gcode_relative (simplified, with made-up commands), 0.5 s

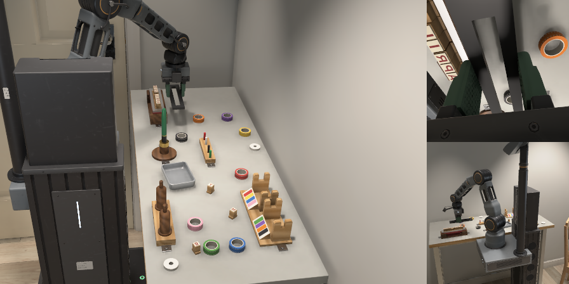R 284 -306 951, 0 0 -100, 3 -100 0, 41. Base. Camera -1325 -166 1729, 84 -15 -52, -15 -99 5

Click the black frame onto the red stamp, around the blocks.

G91 G1 X59.2 Y56.0 Z-10.4 A0.0 B0.0 C0.0 S30.7
